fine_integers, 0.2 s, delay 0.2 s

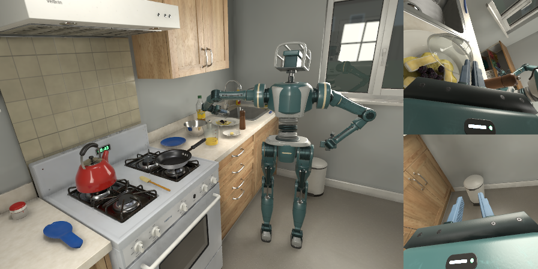R 242 -304 796, 91 -2 -42, -4 -100 -2, 34. L 322 546 1035, 55 -76 -34, -53 -64 56, 6. Base. Camera -1736 34 1574, 88 33 -33, 33 -94 -6
24172,-30416,79599,26442,-688,16924,3403,32207,54649,103517,20392,-3187,10206,554,0,0,0

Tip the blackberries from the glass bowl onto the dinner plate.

24152,-30447,79589,26444,-693,16930,3403,32679,54116,106880,22778,-3968,8927,493,-6,0,0
